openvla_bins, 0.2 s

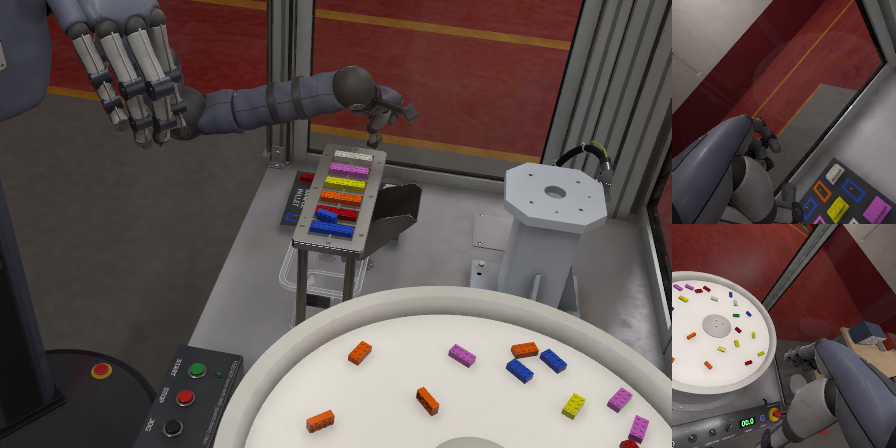R -172 -109 665, -6 78 62, 68 49 -55, 96, tips 15 -12 123, 21 106 124, 4 106 125, -13 107 122, -28 104 102. L 95 -176 1542, 0 62 79, -50 68 -54, 25, tips 17 -19 106, 16 -75 108, 6 -43 74, -10 -40 66, -21 -39 59. Base. Camera 1721, 6 -78 -62

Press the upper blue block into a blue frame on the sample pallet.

128 128 128 128 128 128 255 128 128 128 128 128 128 128 128 128 128 128 128 128 128 128 119 120 92 141 145 146 67 128 128 128 128 128 128 128 128 128 128 128 128 128 128 128 128 128 128
